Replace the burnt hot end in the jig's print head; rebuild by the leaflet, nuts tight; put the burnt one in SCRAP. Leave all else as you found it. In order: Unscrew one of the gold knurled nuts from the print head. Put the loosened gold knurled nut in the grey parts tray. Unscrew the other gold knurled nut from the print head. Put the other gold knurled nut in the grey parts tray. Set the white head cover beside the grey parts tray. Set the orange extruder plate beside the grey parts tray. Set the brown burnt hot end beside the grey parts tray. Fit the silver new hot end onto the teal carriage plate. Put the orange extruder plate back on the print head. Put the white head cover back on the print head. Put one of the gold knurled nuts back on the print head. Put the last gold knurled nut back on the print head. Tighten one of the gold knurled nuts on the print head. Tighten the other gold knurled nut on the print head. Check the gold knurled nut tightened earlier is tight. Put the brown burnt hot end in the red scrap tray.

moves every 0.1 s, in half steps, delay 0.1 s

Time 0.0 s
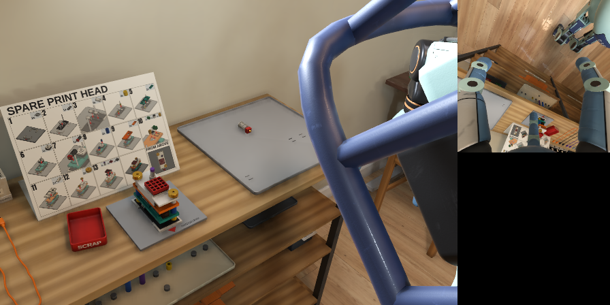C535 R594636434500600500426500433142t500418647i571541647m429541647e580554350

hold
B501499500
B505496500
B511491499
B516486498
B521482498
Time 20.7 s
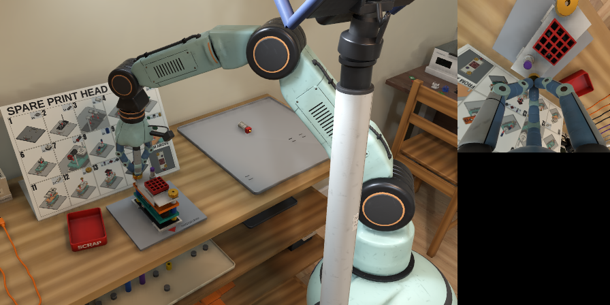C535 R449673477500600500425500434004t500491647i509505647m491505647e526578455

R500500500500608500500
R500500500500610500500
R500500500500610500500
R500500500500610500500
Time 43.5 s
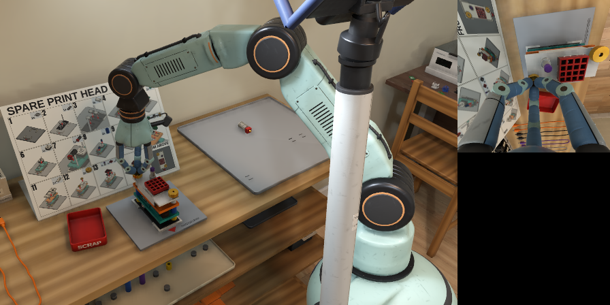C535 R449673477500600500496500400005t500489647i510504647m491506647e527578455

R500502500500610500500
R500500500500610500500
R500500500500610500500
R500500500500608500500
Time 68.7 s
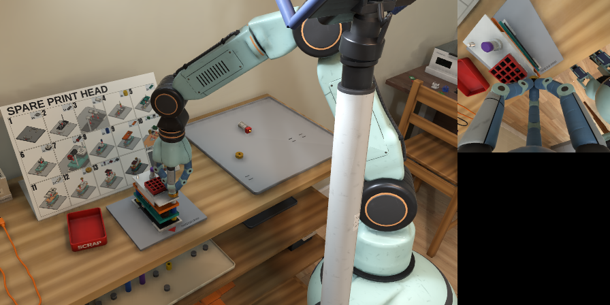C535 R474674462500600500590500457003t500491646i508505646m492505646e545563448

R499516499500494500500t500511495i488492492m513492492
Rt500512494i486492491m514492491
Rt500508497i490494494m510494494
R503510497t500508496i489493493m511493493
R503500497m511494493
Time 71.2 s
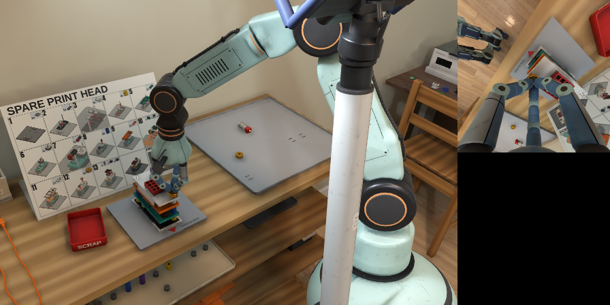C535 R474673461500600500434500575003t500490646i508504647m491505647e545563448

R500500500501610501500
R500500500501608501500
R500500500500610500500
R500500500500608500500
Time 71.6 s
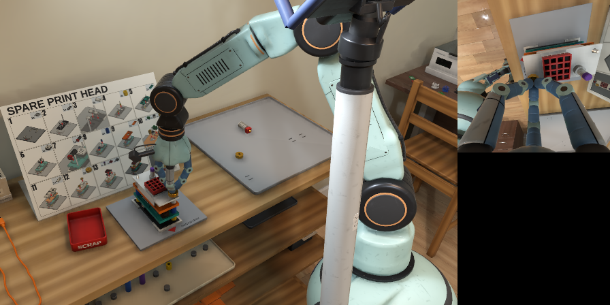C535 R474673461500600500510500599003t500490646i508504647m491505647e545562448

R500500500500612500500
R500500500500608500500
R500500500500610500500
R500500500500608500500
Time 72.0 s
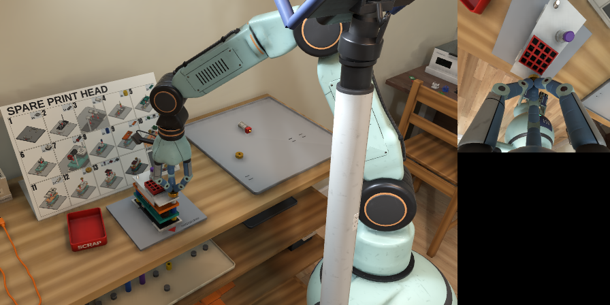C535 R474673461500600500581500559003t500490646i508504647m491505647e545563448

R500502500500600500500
R500512500500560500500
R500518500500508500500
R500514500501452499500
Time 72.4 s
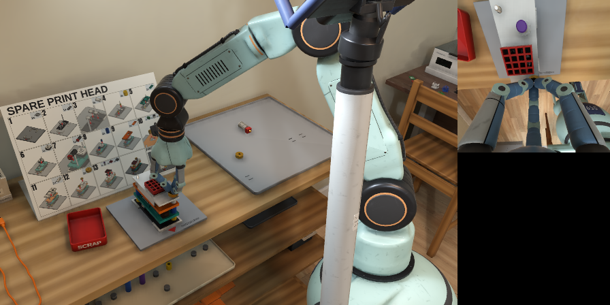C535 R474674461500600499600500506003t500491646i508504646m491505646e545563448

R500514500501410499500
R500514500500392500500i501501500m501500500
R501514501500386500500
R501514501499388499500t500499501i501501501
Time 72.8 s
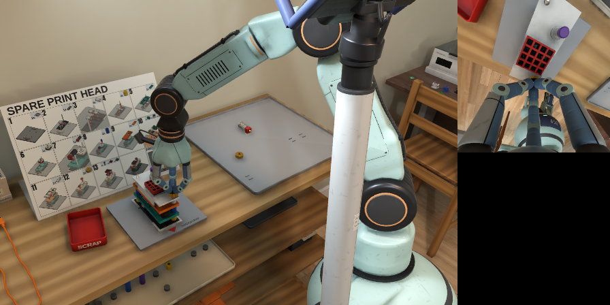C535 R474674461499600500576501565003t500491646i508505646m491505646e545563448

R499514501500386497500m501500501
R500514503501388499500
R501514501500386500500i501500501m502501501
R501514501500386500500
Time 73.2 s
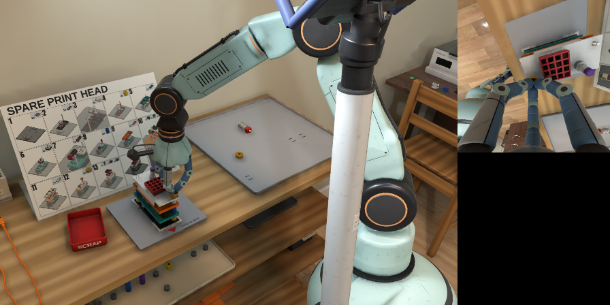C535 R474674461499600500503500600003t500490646i508505646m491503646e545563448

R500514503501388499500m502502501
R499514501501386499500i501501501
R499514501500388497500m501503501
R500514503499388499500
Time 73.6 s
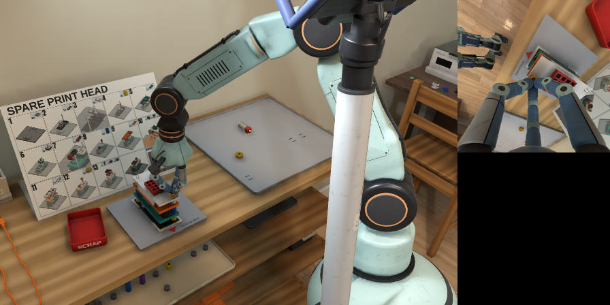C535 R474674461499600500427500568003t500490647i508504647m492503647e545563448

R500514503500390500500m501504500
R499514501500388500500m501505500
R499514501501386499500i501502500
R497514503501388499500m499503501
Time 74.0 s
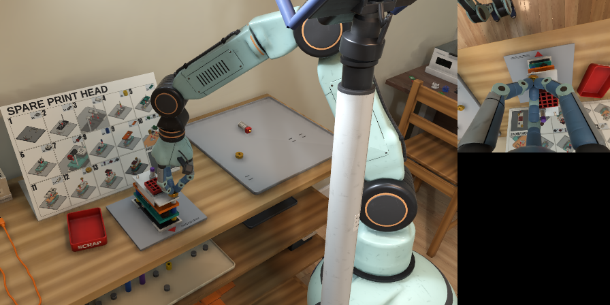C535 R474674461499600500400499503002t500490647i508504647m493505646e545563448

R497514503500388500500i501502501
R497514503500390500500i501502501
R497514503500390500500m498501501
R496514501500388500500m497501501
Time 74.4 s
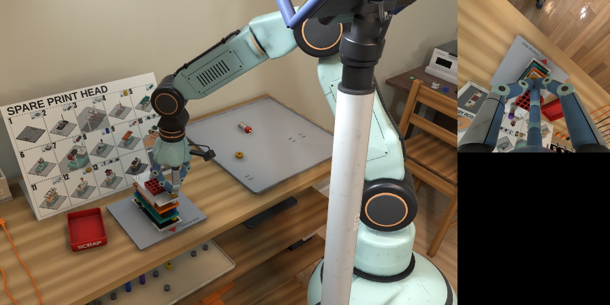C535 R474674461500600500431500428003t500491646i509505646m494507646e545563448

R497514500500386500500m497500501
R497514500500386500500i500502501m496500501
R497514500500388500500
R497514500500390500500t500498502m496499502
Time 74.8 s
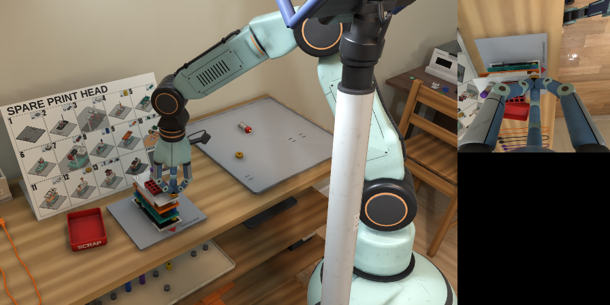C535 R474674461500600500517500401003t500491646i509505646m493507646e545563448

R497514500500388500500
R497514500499388499500t500497502m496498502
R499514499500398497500t500496502i501500502
R499516499500438500500
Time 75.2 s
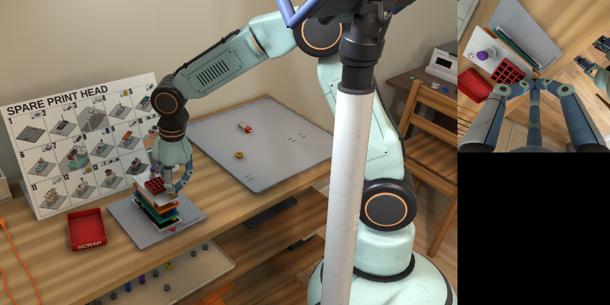C535 R474674462500600500583500445003t500492646i508506646m492506646e545563448

Rm496498502
Rt500495502i502499502m496498502
hold
R497514500i503499501
R496504499m495498501
R496496499500508500500
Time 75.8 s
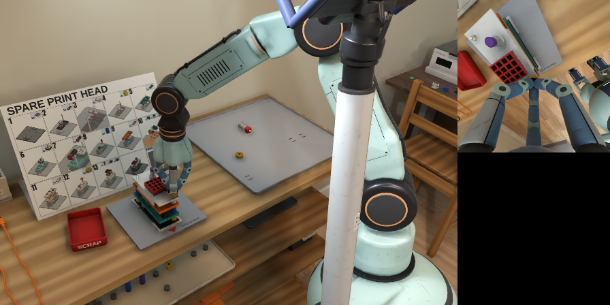C535 R474674461499600500592501460002t500491647i507505647m492505647e545563448

R497494500500548500500t500496501i503500501
R500496500500588500500t500501499i500500499m501501500
R501498501500606500500t500503498i499500499m503502499
R500500500500610500500m504502499
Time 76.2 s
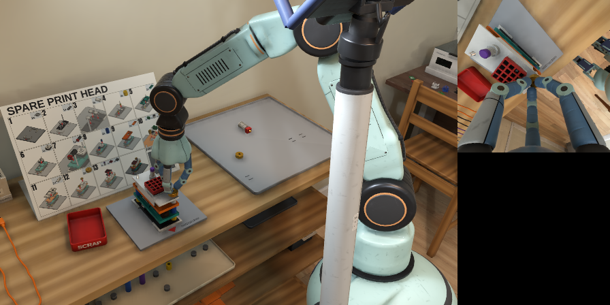C535 R473673461500600500573500431009t500487648i510505647m488503648e545563448

R500500500500610500500
R500500500500608500500t500501500
R500500500500610500500
R500500500500610500500
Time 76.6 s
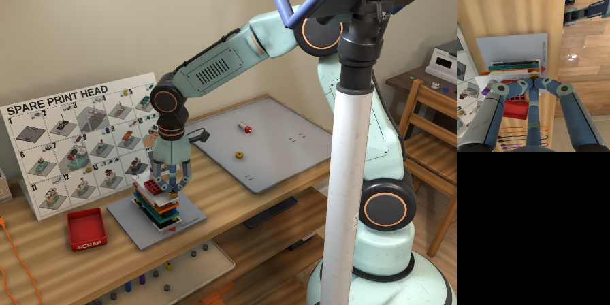C535 R474673461500600500498500400004t500490646i509505647m491505647e545562448

R500500500500608500500
R500500500500610500500
R500500500500610500500
R500502500500608500500
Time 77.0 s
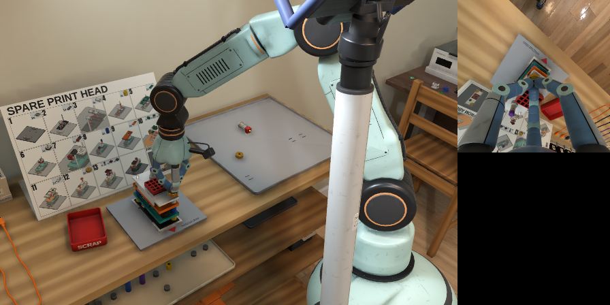C535 R474673462500600500424500435004t500490647i509505647m491505647e545562448

R500502500500610500500
R500500500500610500500
R500500500500608500500
R500500500500608500500
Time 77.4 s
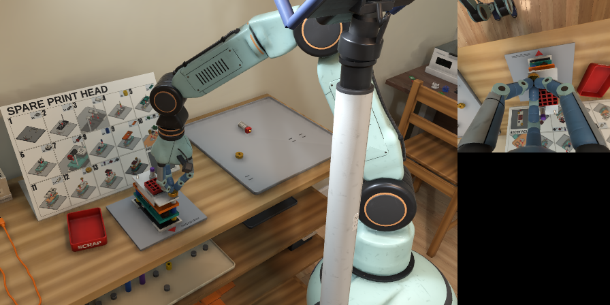C535 R474673462500600500401500512004t500490647i509505647m491505647e545563448

R500500500500608500500
R500500500501610501500
R500500500501610501500
R500500500500610500500
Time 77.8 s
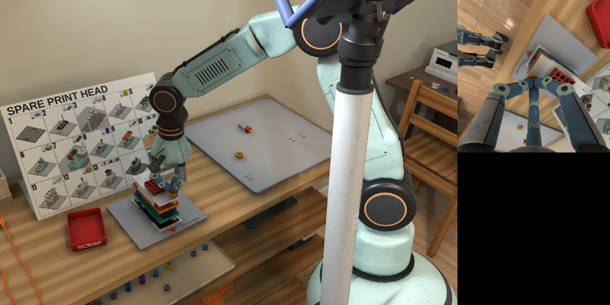C535 R474673462500600500442500581004t500490647i509505647m491505647e545563448

R500500500500608500500
R500500500500608500500
R501500499501610501500
R500500500501610501500
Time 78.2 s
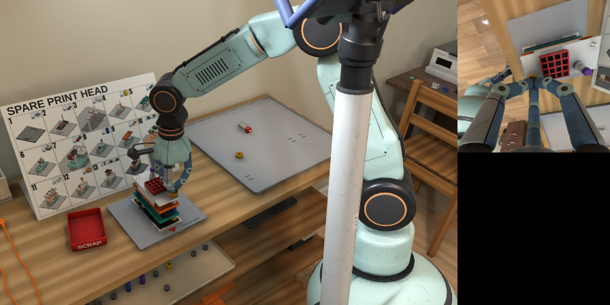C535 R474673461500600500521500598004t500490647i509505647m491505647e545563448

R500500500500610500500
R500500500500608500500
R500500500500610500500
R500502500500600500500
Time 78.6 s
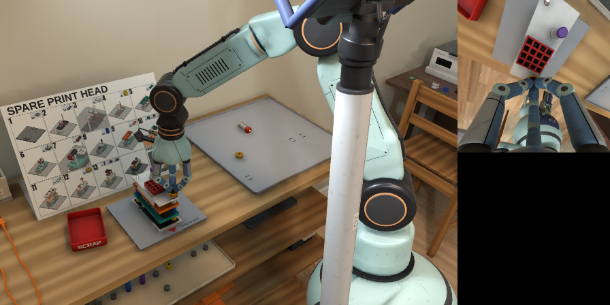C535 R474673462500600500586500550004t500490647i509505647m491505647e545563448

R500512500500558500500
R499518499500508500500
R500514500500452500500
R500514500500410500500
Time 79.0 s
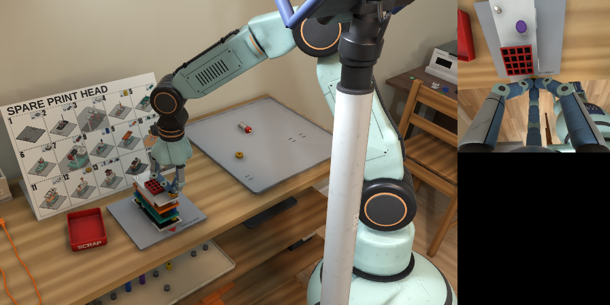C535 R474674461500600499600500508004t500491646i509505646m492505646e545563448

R500514500501392499500
R500514500501388499500
R500514500499388499500i500500501
R500514500499386499500t500499501m500500501
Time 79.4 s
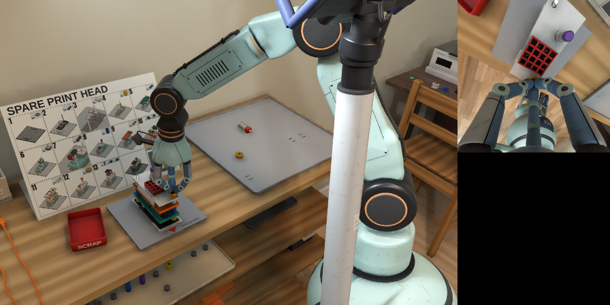C535 R473674461499600500569500573003t500491646i508505646m491505646e545563448

R501514501500388500500
R501514501501388499500m501500501
R501514501501388499500
R501514501500390497500
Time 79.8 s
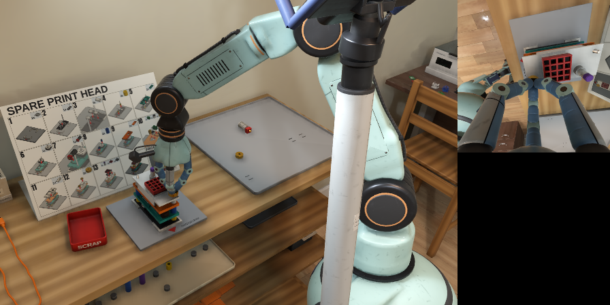C535 R473674461499600500491500600003t500490647i508504647m491504647e545563448

R501514501500386497500m501501500
R500514503499386499500i501501500m501502500
R500514503500390500500
R500514503500386500500
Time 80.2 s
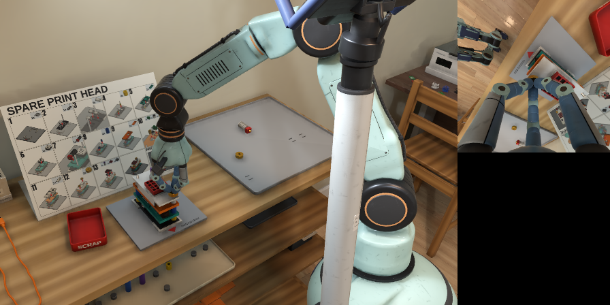C535 R474674461500600499421500561003t500490647i508504647m491504647e545563448

R499514501501386499500i501502501
R497514503501388499500m500502501
R497514503500388500500
R497514503500388500500m500503501
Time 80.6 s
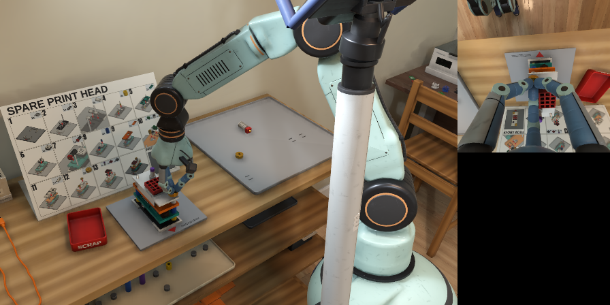C535 R474674461500600500402500482003t500491646i509504646m492504646e545563448

R497514503500388500500
R497514503500388500500i500502501
R497514503500388500500m499503501
R497514500500386500500t500498501i500502501
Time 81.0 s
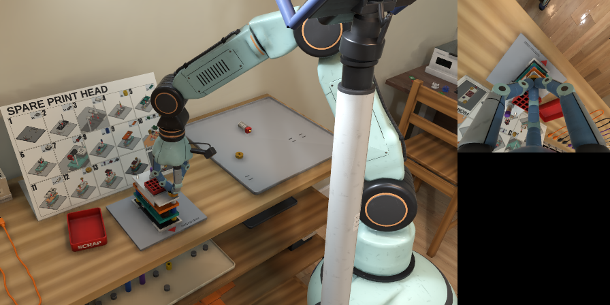C535 R474674461500600500446500416002t500491646i509505646m493504646e545563448

R497514500500388500500
R497514500500388500500
R497514500500388500500t500497501m498503501
R497514500500388500500
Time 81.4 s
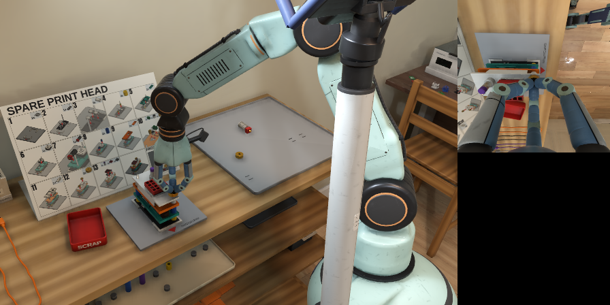C535 R474674461500600499527500404003t500491646i509505646m492505646e545563448

R497514500500386500500i499502501
R497514500500396500500t500497502
R499514499500438500500m498503502
R499514499500478500500t500496502
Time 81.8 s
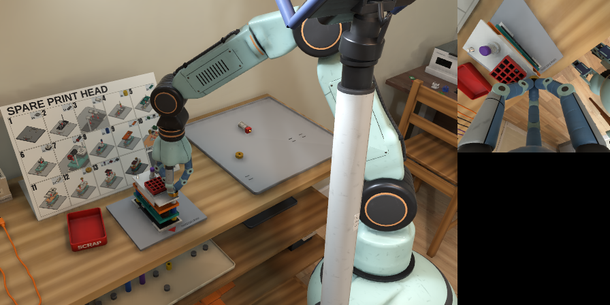C535 R474674462500600500588500452003t500491646i508506646m492505646e545563448

Ri501500502
hold
R499512499
R499504499t500496502
R499494499500508500500
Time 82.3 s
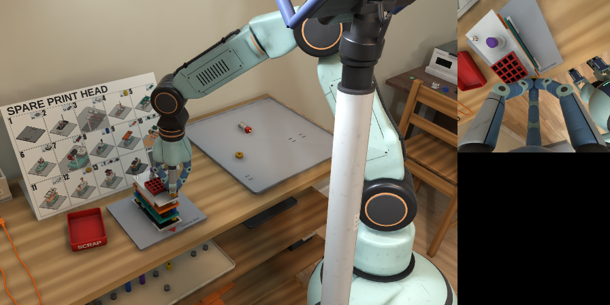C535 R474674462500600500592500460003t500490647i508506647m492505647e545563448

R499494499500548500500t500498501i502500501
R500496500500590500500t500502499i500499500m500499500
R500500500500608500500i500499499m501498499
R500500500500608500500t500503499
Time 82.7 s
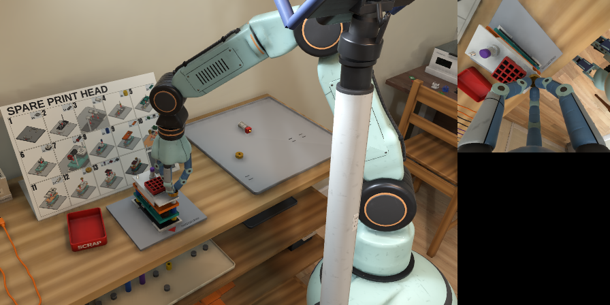C535 R474673461500600500572500431008t500488648i509506648m490507648e545562447

R500500500500608500500m501498499
R500500500500610500500
R500500500500608500500
R500500500500610500500
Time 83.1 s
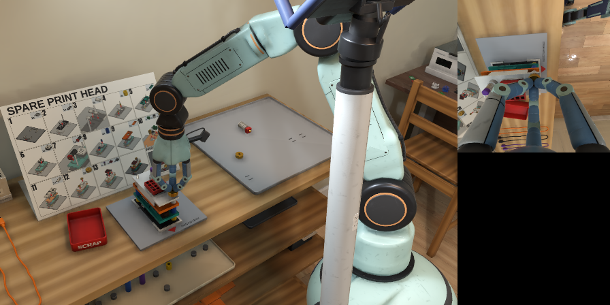C535 R474673461500600500498500400004t500490647i509505647m491505647e545562448

R500500500500610500500
R500500500500610500500
R500500500500608500500
R500500500500608500500
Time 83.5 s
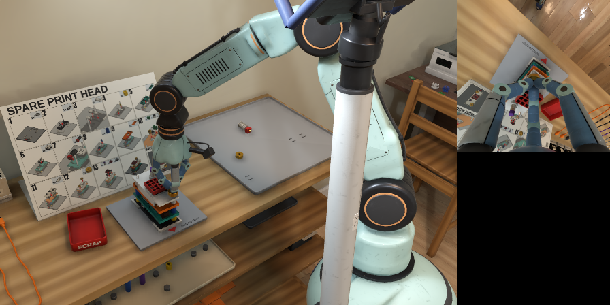C535 R474673461500600500424500435004t500490647i509505647m491505647e545562448

R500502500500608500500
R500502500500610500500
R500500500500610500500
R500500500500608500500
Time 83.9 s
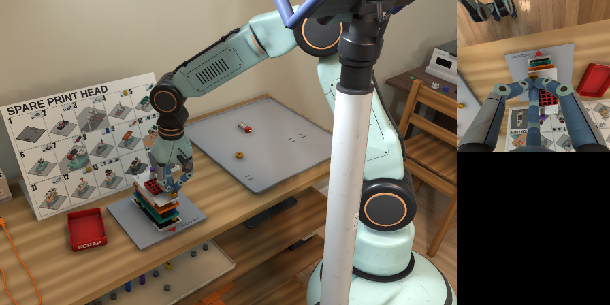C535 R474673461500600500401500512004t500490647i509505647m491505647e545562448

R500500500500610500500
R500500500500610500500
R500500500500610500500
R500500500500610500500
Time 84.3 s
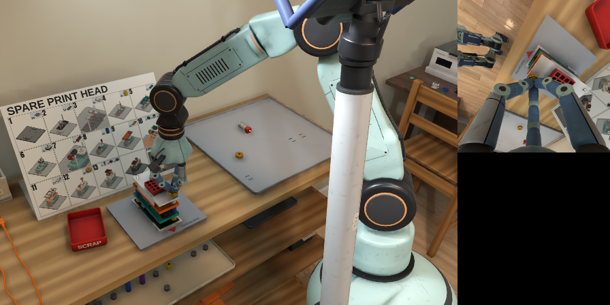C535 R474673461500600500442500581004t500490647i509505647m491505647e545563448

R500500500500610500500
R500500500501612501500
R500500500503610500500
R500500500500610500500
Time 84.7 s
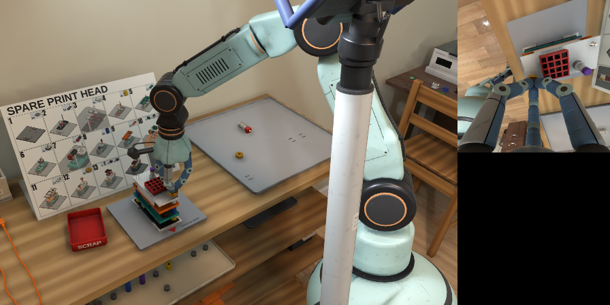C535 R474673461500600500521500598004t500490647i509505647m491505647e545562448

R500500500500610500500
R500500500500608500500
R500500500500608500500
R500502500500598500500
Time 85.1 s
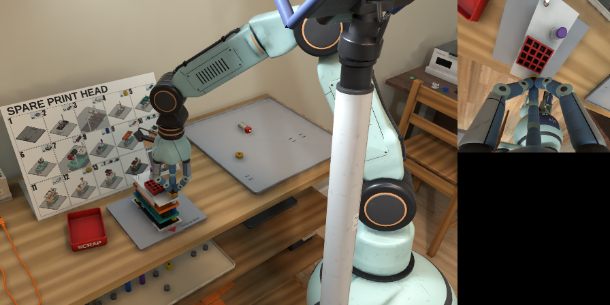C535 R474673461500600500587500550004t500490647i509505647m491505647e545562448

R500512500500560500500
R500518500500510500500
R500514500500452500500
R501514499501408499500t500499500
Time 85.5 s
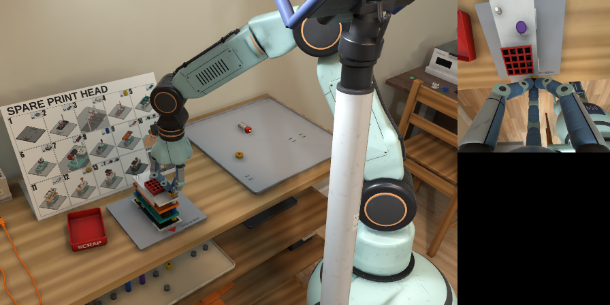C535 R473674461499600500600501508003t500491647i508505647m491505647e545563448

R501514499501390499500
R500514500499386499500
R500514500499388499500m501501500
R501514501500386497500i501500500
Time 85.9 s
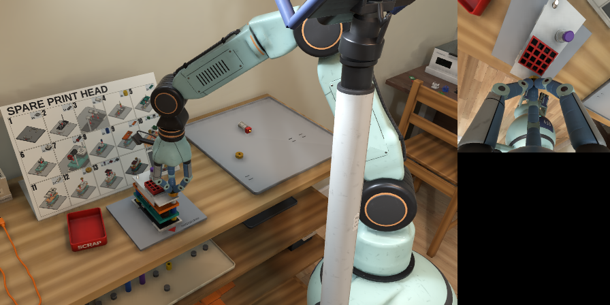C535 R473674461499600500568501573003t500490646i508505646m491504646e545563448

R501514501501388499500
R501514501500390500500
R501514501499388499500
R500514503500388497500m502502501
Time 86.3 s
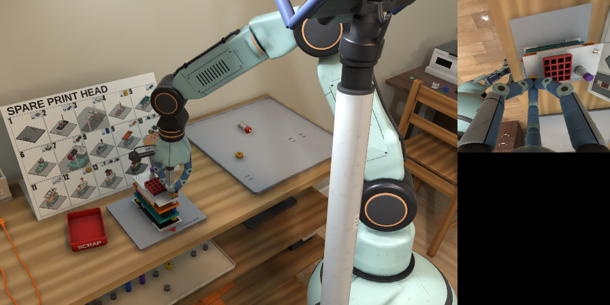C535 R473674461499600500502500600003t500490646i508505646m491504646e545563448

R500514503501388499500i501500501
R500514503500388500500
R500514503500388500500
R499514501501388499500
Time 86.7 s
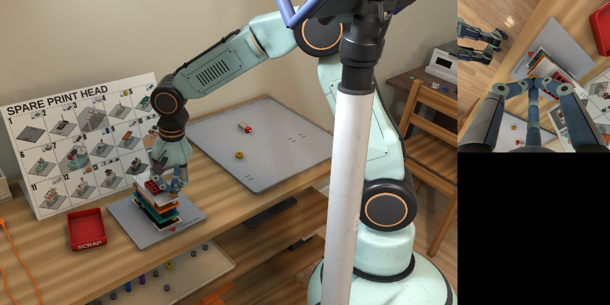C535 R474674461500600499420500560003t500490646i509504646m492504646e545563448

R499514501501386499500
R499514501500386500500t500500501m500503501
R500514503500386500500i501501501m500504501
R499514501501388499500m499504501
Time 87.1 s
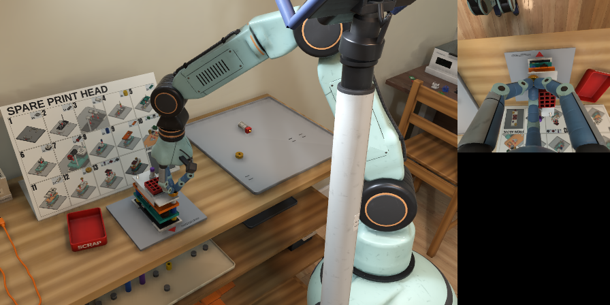C535 R474674461499600500402499482002t500490646i508504646m493503646e545563448

R497514503501386499500t500499501m499504501
R497514503499388499500
R499514501499386499500m498503501
R497514500500388500500t500498501
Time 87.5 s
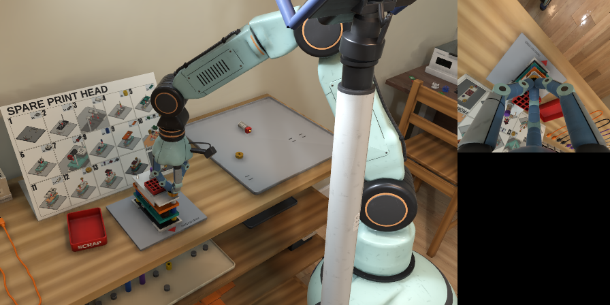C535 R474674461500600500448500415002t500491646i509505646m493505646e545563448

R497514500500388500500
R497514500500388500500t500497501
R497514500500386500500m498502501
R497514500500396500500m497502502
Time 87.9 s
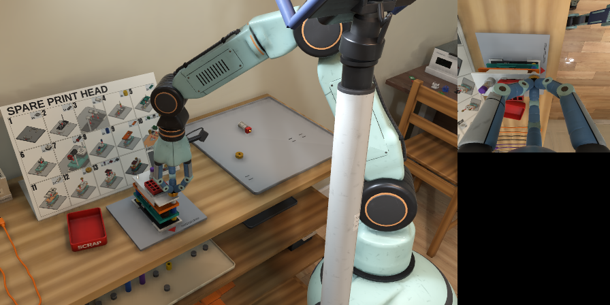C535 R474674461500600500528500404002t500491646i508505646m493505646e545563448

R497514500500438500500t500497502
R499510499i501500502
R499500499t500496502
R499490499m497502502
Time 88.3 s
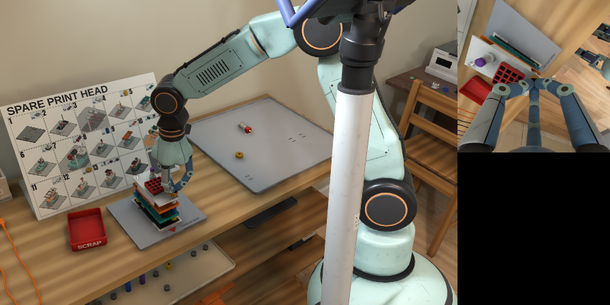C535 R474674461500600500569500427002t500491646i508505646m492505646e545563448

R500490500m498501501
R500496500500498500500t500501499i500499499m501499499
Rt500502499m501498499
Rt500502499
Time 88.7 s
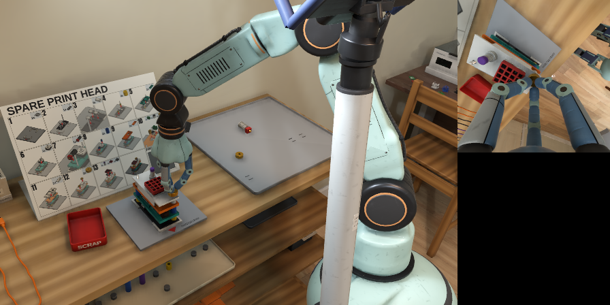C535 R474672461500600500569500428007t500488648i509505648m490507648e546562447

R500500500500506500500t500495499i505504499m495502499
R500500500500526500500t500487500i512507500m489506500
R500500500500548500500m489506500
R500500500500556500500i508505500
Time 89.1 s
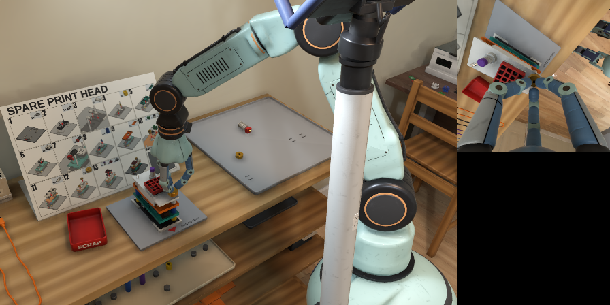C535 R474672461500600500566500425009t500487647i511506646m489506647e545562447

R500500500500558500500
R500500500500558500500
R500500500500556500500
R500500500500558500500
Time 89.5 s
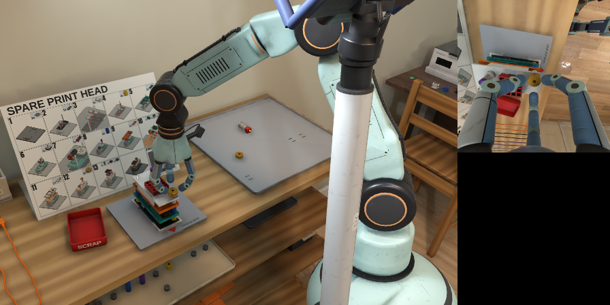C535 R473672461500600500524500403031t500476647i520512646m480512647e546562447

R500502500500552500500
R500510500500530500500
R500518500
R500520500
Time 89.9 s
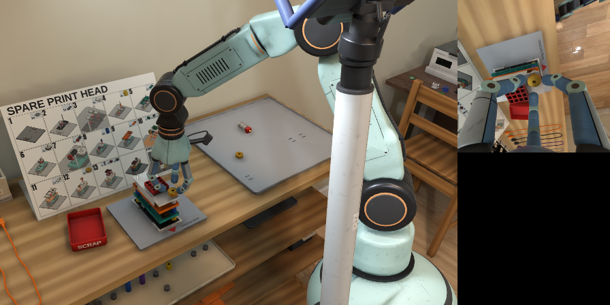C535 R474673461500600500489500401031t500476647i520512646m479512647e545563448

R500518500500500500500
R500510500
R500504500
hold
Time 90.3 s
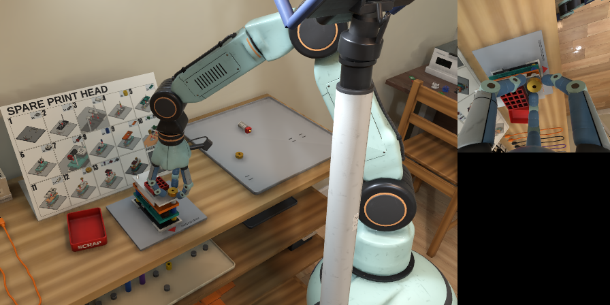C535 R473676461500600500489500401031t500476647i520512646m479512647e543564448

hold
Rt500502499i499499500m502499499
Rt500506499i496498500m505497499
Rt500506500m505497500
Ri496498500
Rt500499500i500499500m504498500
